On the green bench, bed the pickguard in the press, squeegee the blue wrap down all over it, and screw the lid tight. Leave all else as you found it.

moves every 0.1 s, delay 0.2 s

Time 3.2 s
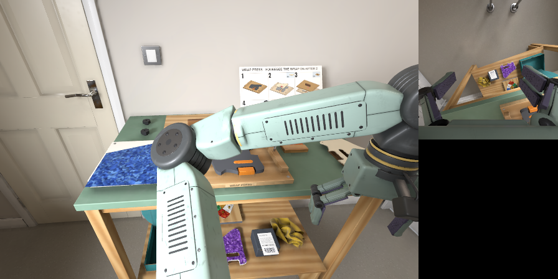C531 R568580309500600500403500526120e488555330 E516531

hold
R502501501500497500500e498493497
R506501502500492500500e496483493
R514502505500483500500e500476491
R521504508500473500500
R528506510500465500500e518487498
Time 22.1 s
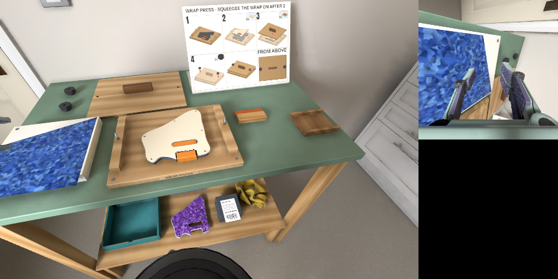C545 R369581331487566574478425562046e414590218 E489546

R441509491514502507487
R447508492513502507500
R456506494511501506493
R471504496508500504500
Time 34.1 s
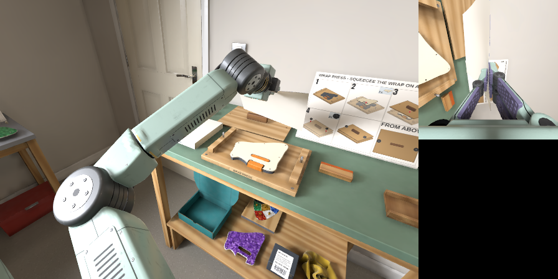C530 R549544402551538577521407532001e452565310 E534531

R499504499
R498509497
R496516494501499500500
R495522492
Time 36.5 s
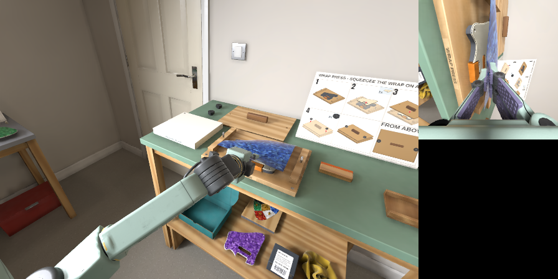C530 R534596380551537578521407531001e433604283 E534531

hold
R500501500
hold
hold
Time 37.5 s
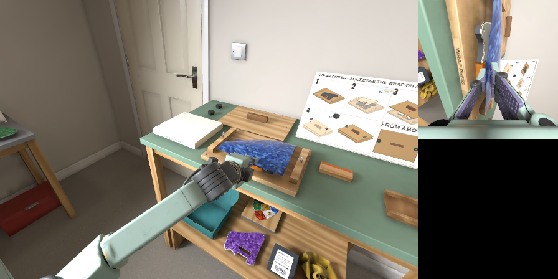C530 R534598379551537578520407531011e433606282 E534531

hold
R499500499
R498500496
R495499491
R491496486
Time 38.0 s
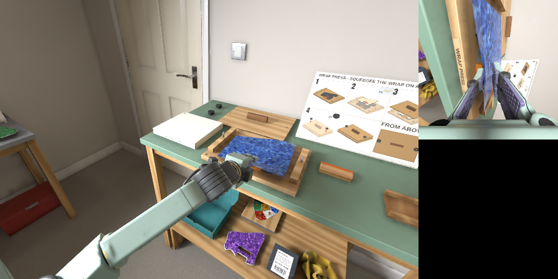C530 R534599379551537578520407531017e433606282 E534531

R489491483e490492483
R490485485
R493481489
R496483495
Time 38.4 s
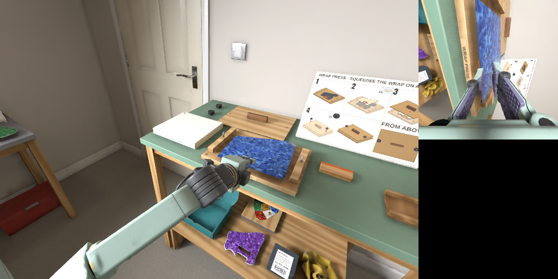C530 R530596373551537578520407531017e431605277 E534531

R499488498
R501495502
R503501505
R505505508
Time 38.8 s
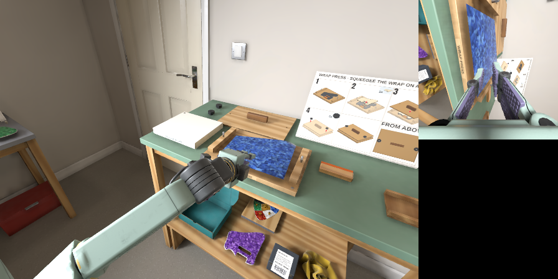C530 R529589371551537578520407531017e429600275 E534531

R507506510e505500510
R508507512
R508506512
R508505512499500500500
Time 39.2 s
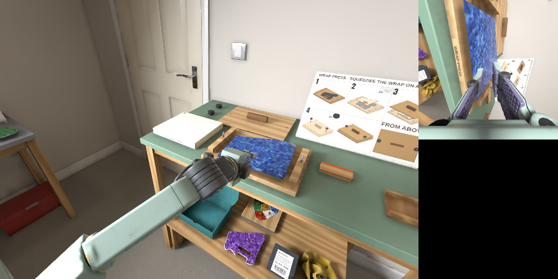C530 R531591375551537578520407531017e430600278 E534531

R507501510
R506495508
R504490506
R503487504
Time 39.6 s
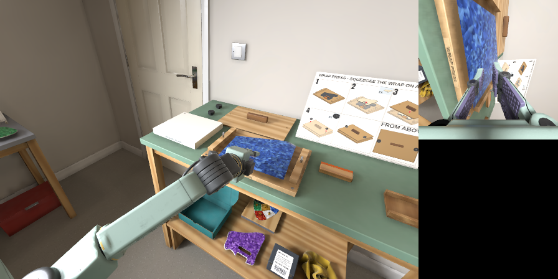C530 R534592380551538577520407532017e433600285 E534531

R501488503e501490505
R501491501e499492502
R501495500e498495500
hold
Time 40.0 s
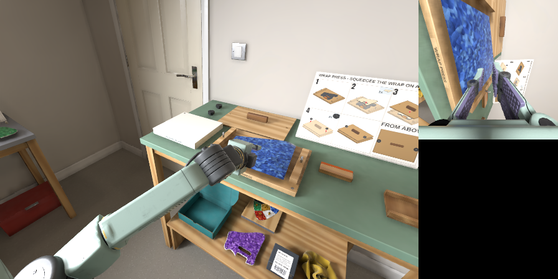C530 R535588381551538577520407532017e434597287 E534531

R500499501
hold
hold
hold
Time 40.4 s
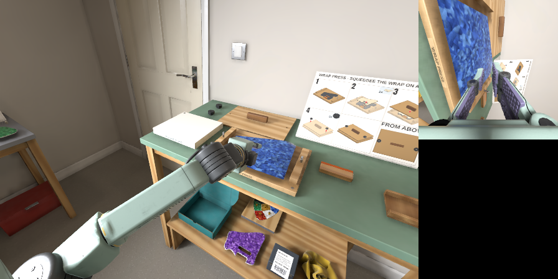C530 R535587381551538577520407532017e433596287 E534531

R503500499502502504503
R506500499504505509507
R512500498507509518500
R517500497509512525507e504458512
R521500497511515531500
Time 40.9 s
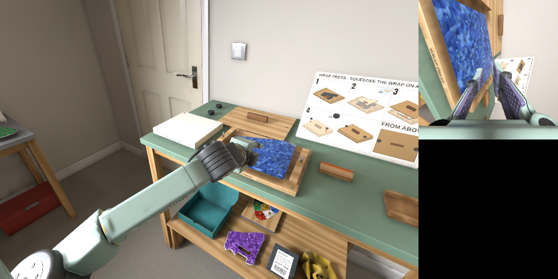C530 R537587381551539577527408528023e434593288 E534531

R522499497512518534510
R523499496512520534500
R524499496512522534510e519449512
R523500496512523533500
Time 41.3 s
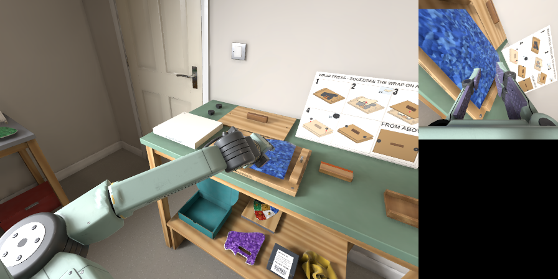C530 R546587380548551572572431501036e439568295 E534531

R523499496511524532509
R523500496510524531500e525478517
R523499497510525531509e524491521
R524499497510527531500e524500524
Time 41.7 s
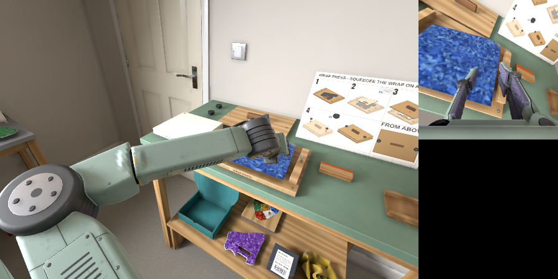C530 R555587379544560566590469468046e446554299 E534531

R524499496510528530510e526498522
R524500496509530529500e527502523
R524500496508530528510e528498520
R523499496508531527500e529492516
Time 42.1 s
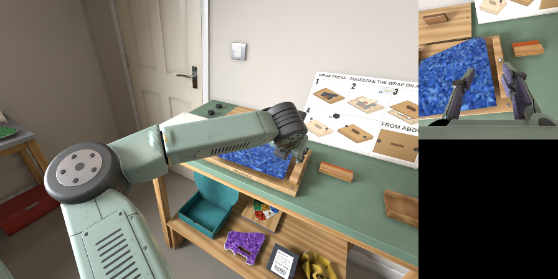C530 R566586377539572558569519430062e460552311 E534531

R523499496508532527509e531501519
R524499496507533526500e533503519
R524501497506533524509e533497515
R523499497505534523500e532492511
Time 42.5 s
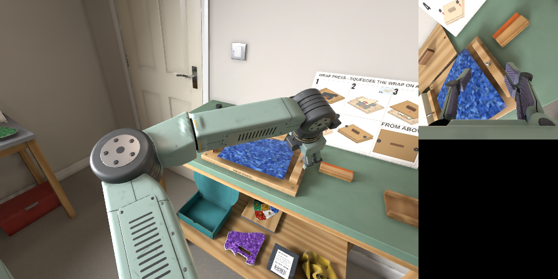C530 R577586375533580549518546413074e473552319 E534531

R524498496505535523510e534492510
R523501498504535522500
R523501501504536521510
R522503504503538520500
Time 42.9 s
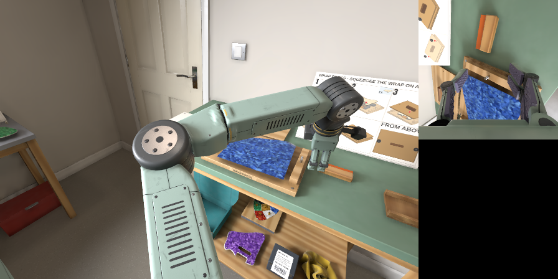C530 R585586374528587541465549420084e484549323 E534531

R521504506502537518509
R521505508501537517500
R521506508501538516510
R521506509500540515500
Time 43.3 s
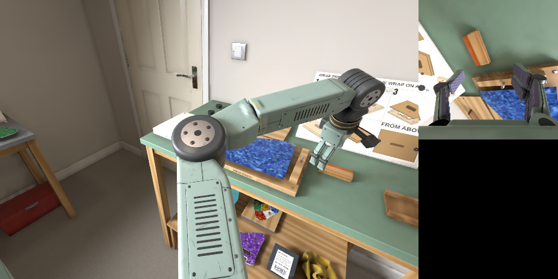C530 R595587376521593531417534455097e499549327 E534531

R521506509500539514510
R521506509499539513500
R520507508499537511506
R516508507498531508500
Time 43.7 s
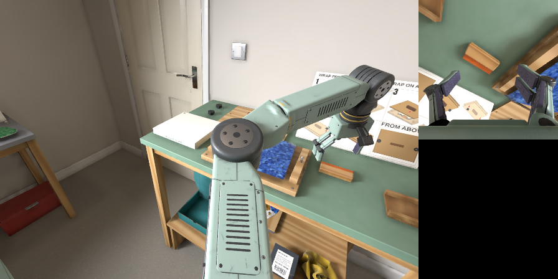C530 R604589379514597520401512508110e516552328 E534531

R512509505499523506500
R506508503500513503500
R503506501500505501500
hold
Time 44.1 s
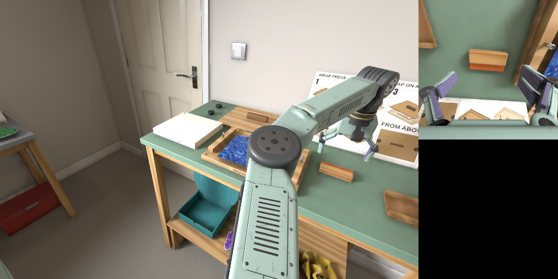C530 R611593382508599512414501552116e532555327 E534531

hold
R500500501501500500500
hold
R500500500
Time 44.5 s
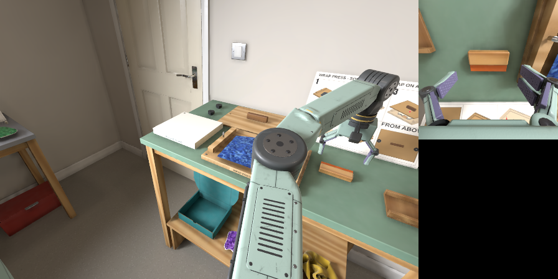C530 R611595383508599511417500555116e533556327 E534531

hold
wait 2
R500504500
R499509499
R499516499
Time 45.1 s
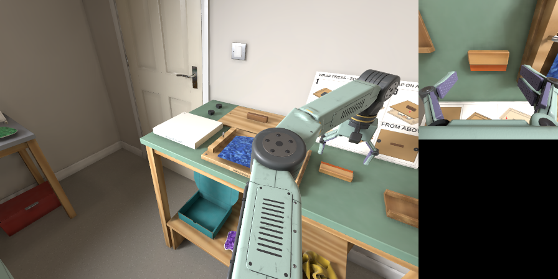C530 R611594383508599512417500556116e533556327 E534531

R499520499499500500500
R499521499
R499519500
R500517500
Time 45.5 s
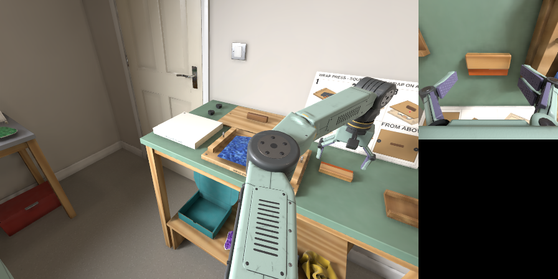C530 R611600382508599512417500556116e531559329 E534531

R500514500
R500510500
R500506500
hold
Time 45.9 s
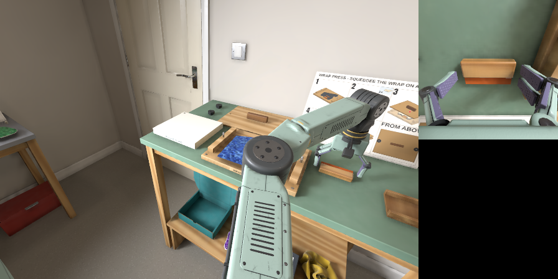C530 R611608382508599511417500556116e529562330 E534531

hold
R500500500500500500473
hold
hold
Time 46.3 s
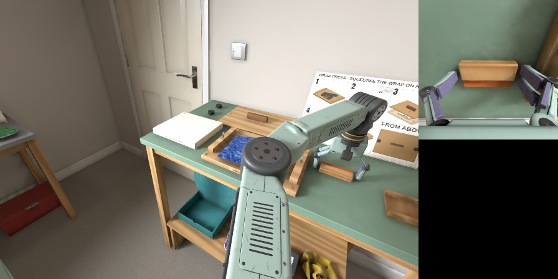C530 R611609382508599511417500556116e529563330 E534531

hold
hold
hold
hold
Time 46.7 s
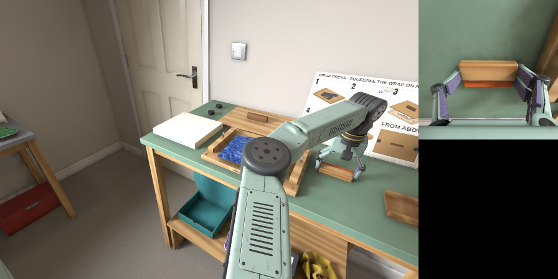C530 R611609382508599511417500556100e529563330 E534531

hold
hold
hold
R500495500
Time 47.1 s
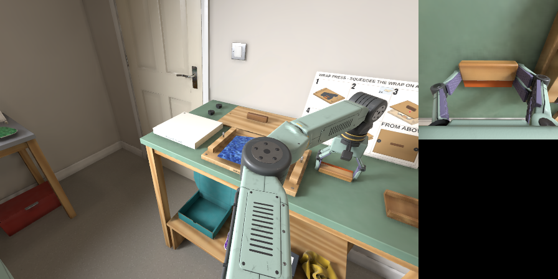C530 R611609382508599511417500556099e529563330 E534531

R500488500
R499479501501497499500
R496472503501493498500
R491471507502484496500
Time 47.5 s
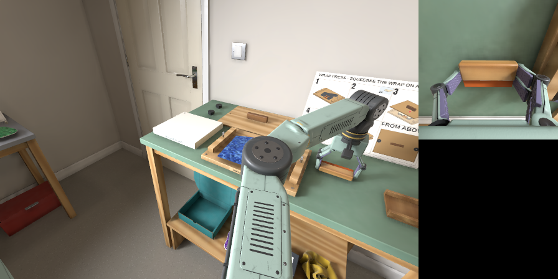C530 R611607382508599511417500556099e529562330 E534531

R487474511503476493500
R484479515503469489500
R481481517503465487500
R480483518503464485500
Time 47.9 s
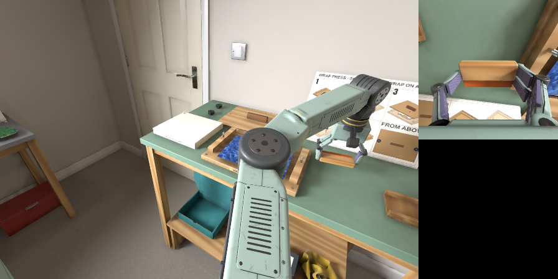C530 R607596385511598517407504536099e526556329 E534531

R480483518502464484500
R480483518500464483500
R479482518500463481500
R480483518500465481500
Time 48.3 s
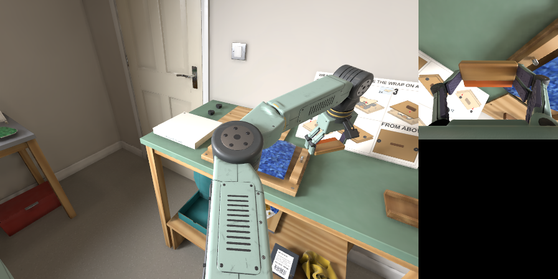C530 R599588392519594529404524486099e513553329 E534531

R480483518499466480500
R480485518498466478500
R479489518497467477500
R478495519496468476500e472510498
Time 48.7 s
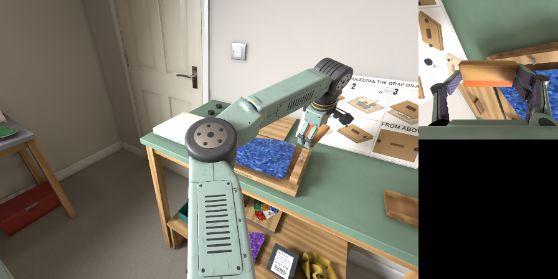C530 R591581400527587541434547441099e501551328 E534531

R478501520496469475500
R477505521495469474500
R477506520494471473500
R477507519494472472500
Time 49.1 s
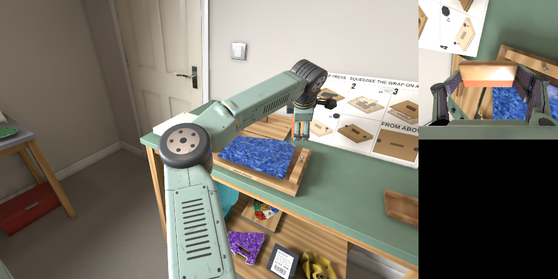C530 R581578408534579551489558419099e489554326 E534531

R477508520494473471500
R477508520493474471500
R477508519492475470500
R479509518492478472500
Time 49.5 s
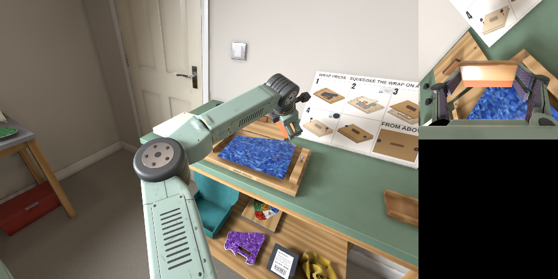C530 R571581417541568561545544422099e478562325 E534531

R482511515493482476500
R487514511495487482500
R493515506498493489500
R497513503499497495500
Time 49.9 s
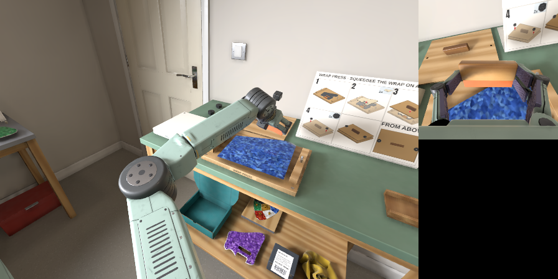C530 R562585424545558568579510439099e470572323 E534531

R499510501
hold
R500501500
hold
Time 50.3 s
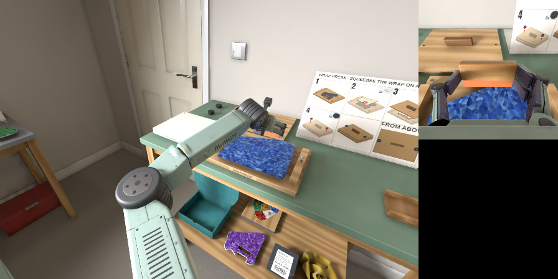C530 R560591426546554570583500445099e468578322 E534531

hold
R500502500
R500504500
R499507499500499500500
R499510499
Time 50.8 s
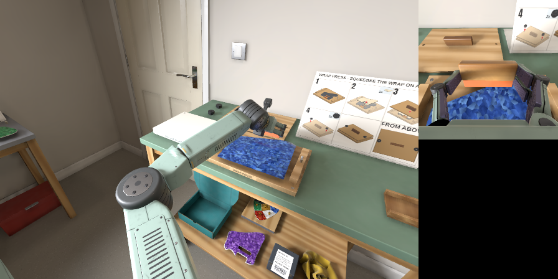C530 R560591426546554570583500445099e468578323 E534531

R500511499
R499511500
R499509500
R499505499
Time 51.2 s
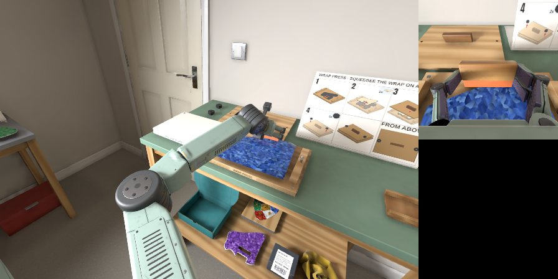C530 R560595426546554570584500445099e467580322 E534531

R498505497
R496505494
R492505487
R487505482
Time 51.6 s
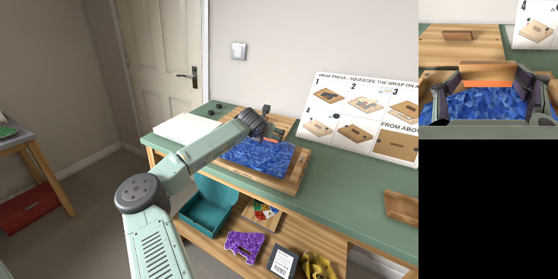C530 R560596425546554571584499446099e466581322 E534531

R484505478
R483506476
R483506475
R483506475
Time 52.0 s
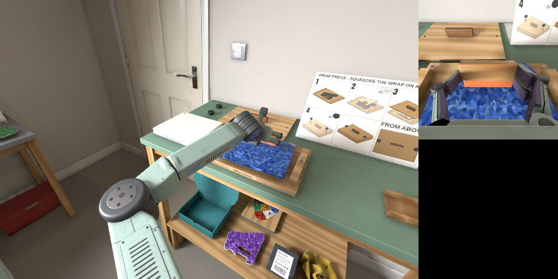C530 R555596418546553571584500446099e459582318 E534531

R482506474
R482506474
R481506474
R483506475
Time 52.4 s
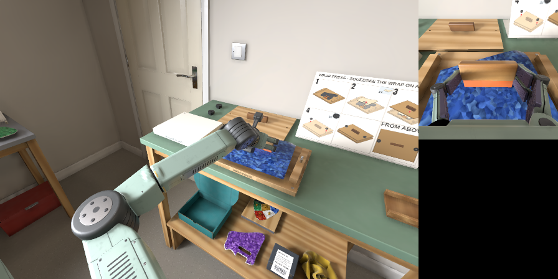C530 R549596408546553571584500445099e450583310 E534531

R483506475
R483506475
R483506476
R485506478
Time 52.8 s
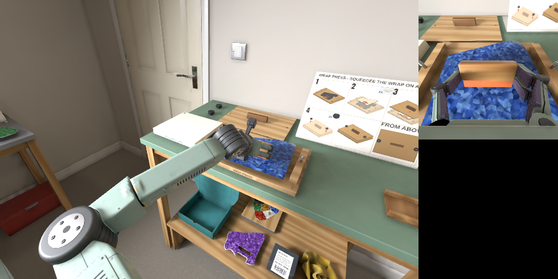C530 R541596397546553571584500445099e442585301 E534531

R490506485
R494506490
hold
R499506498
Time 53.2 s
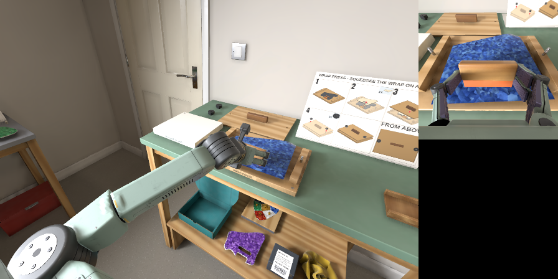C530 R535596389546553571584500446099e436586294 E534531

hold
hold
R500502499
R500498500
R502492507
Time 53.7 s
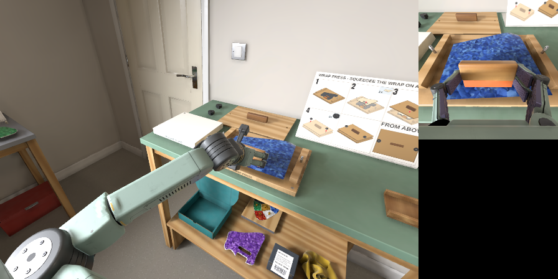C530 R535596387546553571584500446099e436586293 E534531

R504487515
R508488528
R511492540
R514497548
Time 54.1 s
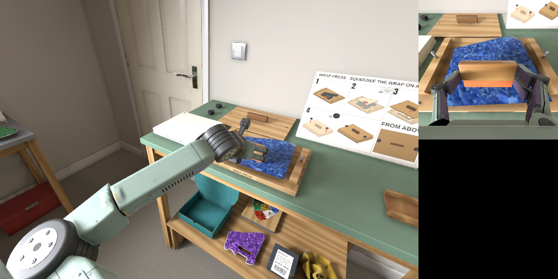C530 R536592392546555570584500445099e437583295 E534531

R514498551
R514500549
R512502545e528494524
R509505534e522497518
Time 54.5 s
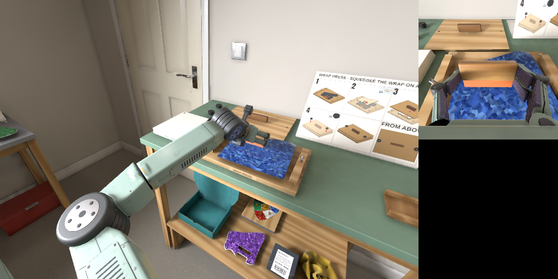C530 R541591412546555570583500445099e448581308 E534531

R506508524
R503511512
R501514504
R500510500
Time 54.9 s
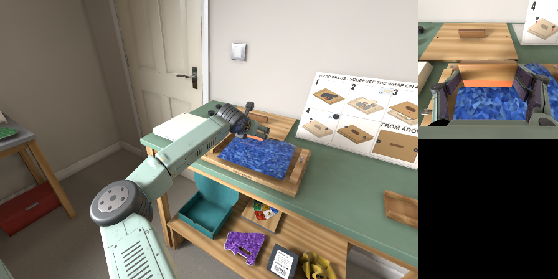C530 R545595425546555570584500445099e458581316 E534531

R499505499
R498505497
R496505494
R492505488
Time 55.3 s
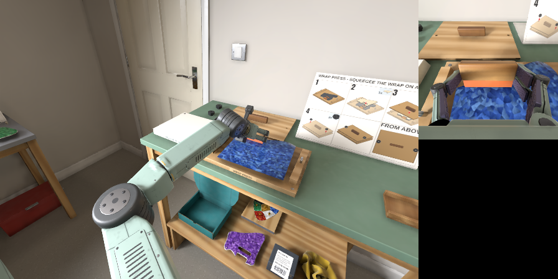C530 R545597426546554571584500445099e458583316 E534531

R488505482
R485505478
R484506477
R484506477
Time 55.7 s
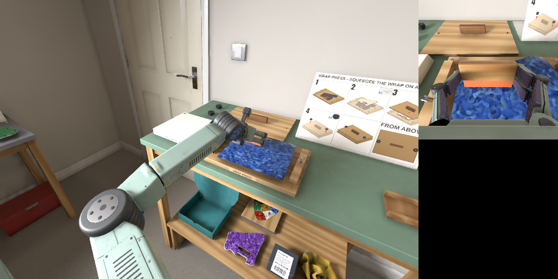C530 R541597420546553571584500446099e454584313 E534531

R483506476
R483506476
R483506475
R484506475
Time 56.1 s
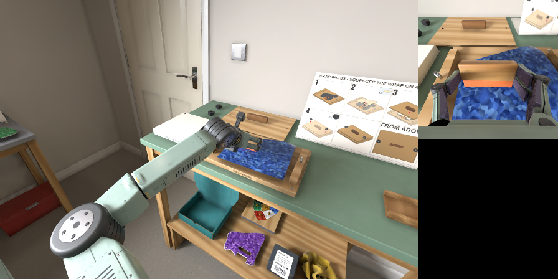C530 R534597409546553571584500446099e443586303 E534531

R484506476
R484506477
R486506480
R490506485
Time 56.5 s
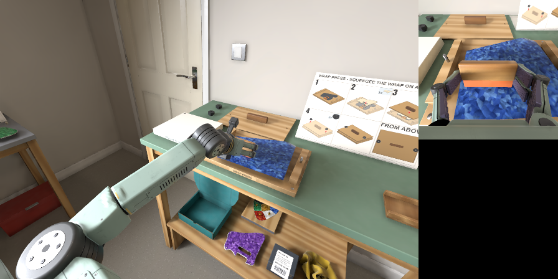C530 R528597400546553571584500446099e438587296 E534531

R494506490
R497506495
hold
hold
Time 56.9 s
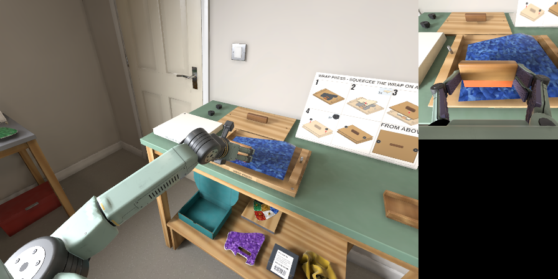C530 R525597394546553571584500445099e434588290 E534531

R499502500
R501498500
R506492503
R515487508
R527489515e516485525
